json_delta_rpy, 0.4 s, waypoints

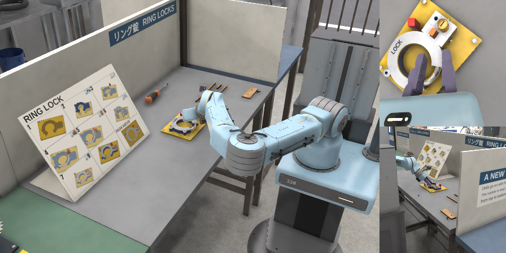R 104 -461 893, -47 -53 -70, -74 67 -1, 25. Camera 1214 113 1679, -73 -40 -55, -48 88 0

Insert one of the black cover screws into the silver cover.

{"arm": {"position": {"x": -11.7, "y": 22.3, "z": 50.0}, "rotation": {"roll": 8.2, "pitch": -6.8, "yaw": -12.8}}}
